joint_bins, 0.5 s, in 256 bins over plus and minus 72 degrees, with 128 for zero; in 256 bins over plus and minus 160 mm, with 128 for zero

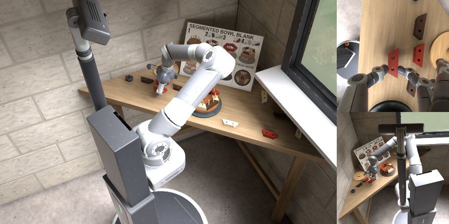R joints 13 50 73 118 -66 56 39, 371 381 57, -9 21 -97, 84 54 4, 20, tips 0 -23 175, 30 114 166, 0 21 177, -30 113 166. Torso joints 741. Base. Camera -348 -732 1355, 37 55 -75, 79 -61 -6

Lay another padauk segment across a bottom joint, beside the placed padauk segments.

143 133 138 121 128 158 43 9 128 136 123 128 119 133 128 116 120 128 119 134 128 128 128 128
